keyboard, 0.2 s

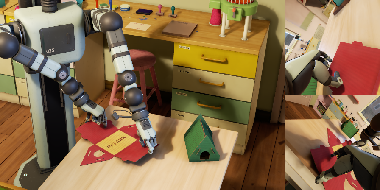R -172 1019 1494, 3 100 7, 96 -1 -28, 50, tips 17 -9 104, 13 70 107, 5 37 57, -8 34 51. L 22 1019 1324, 9 100 -1, -46 5 89, 22, tips 13 -15 90, 13 -64 92, 5 -37 62, -8 -34 55. Base. Camera 1046, 0 51 86, 100 -1 0

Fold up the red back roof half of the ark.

R> d3 r12 s3 k2 l2 z2 thumb -1 -18 -3 index -1 24 -2 middle 0 0 6 ring 0 -1 5 L> a3 r10 w3 i1 e1 j2 x3
